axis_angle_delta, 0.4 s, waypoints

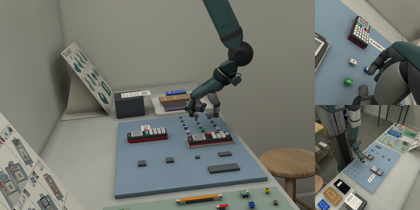R 420 -55 850, 5 -3 -100, 99 -16 6, 13, tips 17 27 107, 17 67 108, 6 43 74. Camera 462 1191 1249, 8 -96 -26, -99 -5 -9

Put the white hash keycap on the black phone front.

position: 1.0 -2.9 -3.1; rotation: -0.14 0.32 -0.94 3.5; gripper: 1.4; thumb: 0.0 0.0 0.0; index: 0.0 -0.1 0.0; middle: 0.0 0.0 0.0
